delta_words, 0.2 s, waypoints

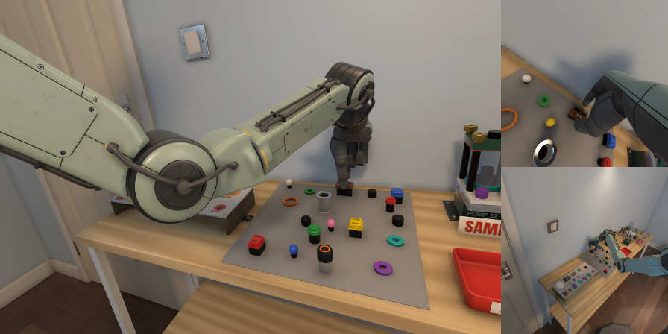R 200 286 614, 0 100 0, 43 0 90, 21, tips 20 29 149, 20 84 150, 8 53 89, -13 48 79. Camera 333, -4 35 93, 99 12 0

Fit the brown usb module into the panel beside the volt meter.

R down 9 ccw 1 close 1t500500500i500500500m500500500r500500499
